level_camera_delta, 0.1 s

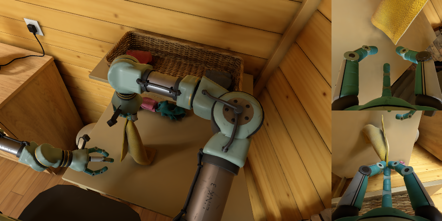R -93 566 415, -7 98 18, -61 -19 77, 0, tips 0 -8 148, 7 5 149, -6 4 148. L -194 802 338, 78 59 21, 62 -76 -20, 48, tips 0 32 147, 28 -16 147, -27 -16 147. Base. Camera 874, 6 79 61, 100 -7 0

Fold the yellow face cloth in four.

R500500500500500500520t500521488i475485481m524485481 L521500492494490500501t500500500i500500500m500500500 B500500500
